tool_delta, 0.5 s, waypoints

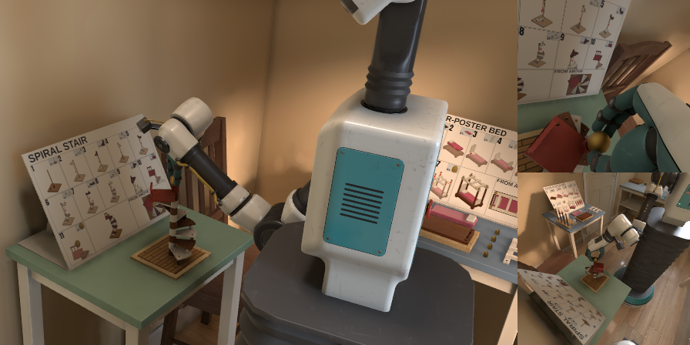R -137 640 1307, -1 100 0, -23 -1 97, 20, tips 14 28 124, 24 63 125, 6 64 125, -10 42 56, -22 42 51. Base. Camera 872, 4 42 91, 99 -10 0

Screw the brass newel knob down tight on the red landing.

R499500500501499438507t500497500i500505500m500504500r500499503l501498502 B500500500
